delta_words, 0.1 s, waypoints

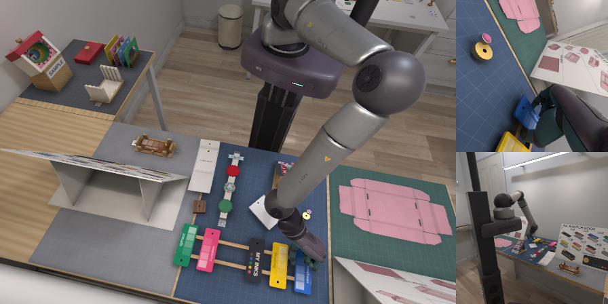R 254 765 121, -7 87 -49, 98 -2 -19, 26, tips 15 18 124, 15 74 125, 6 44 69, -9 40 61, -21 40 55. Base. Camera 1644, 4 83 55, 100 -4 0

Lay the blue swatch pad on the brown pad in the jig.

R up 2 cw 1 close 14t501510498i501490498m500500496r500501496l500500498 B500500500
